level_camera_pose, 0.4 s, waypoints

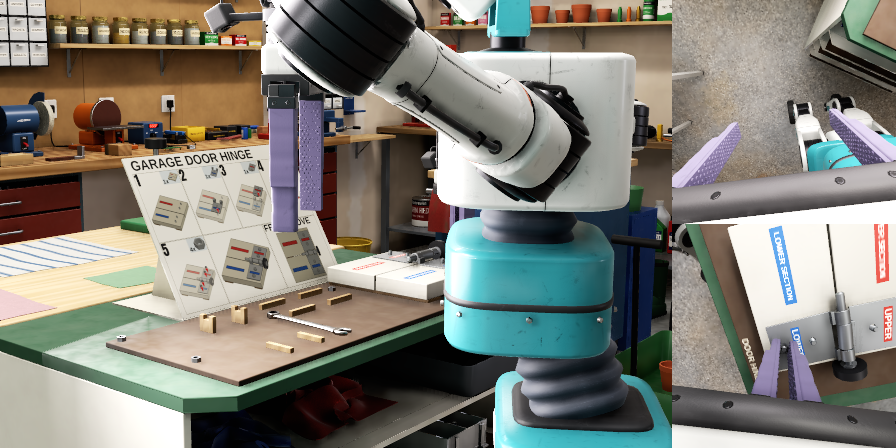R 238 375 1826, 0 100 0, -48 0 88, 12. L -38 153 1000, 0 100 0, 16 0 99, 128. Base. Camera 437, 0 17 99, 100 0 0
R559594707500600500452500588012 L490538500500600500516500599128 B500500500

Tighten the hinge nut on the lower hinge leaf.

R560594707499600500544500590000 L490539500
